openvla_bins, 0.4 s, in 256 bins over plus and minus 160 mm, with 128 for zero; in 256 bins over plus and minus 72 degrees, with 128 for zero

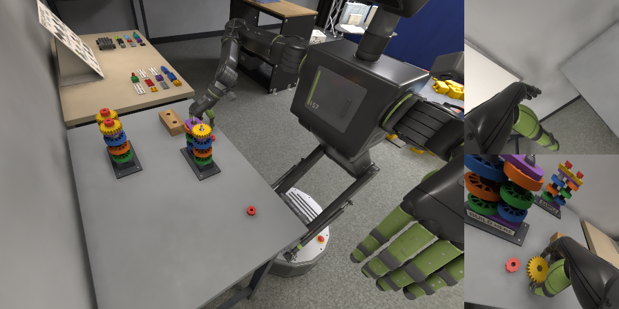R -120 -98 857, -5 75 66, -92 22 -31, 37, tips 15 9 124, 15 79 125, 6 44 74, -10 40 66, -22 39 59. L 203 103 278, -7 70 71, 84 -34 41, 96, tips 15 12 123, 21 -106 124, 4 -106 125, -13 -107 122, -28 -104 102. Base. Camera 565, 7 -70 -71

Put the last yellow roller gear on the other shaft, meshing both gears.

128 128 128 128 128 128 54 128 134 127 129 122 127 128 128 124 128 128 125 129 129 125 128 128 128 128 128 128 255 128 128 128 128 128 128 128 128 128 128 128 128 128 128 128 128 128 128
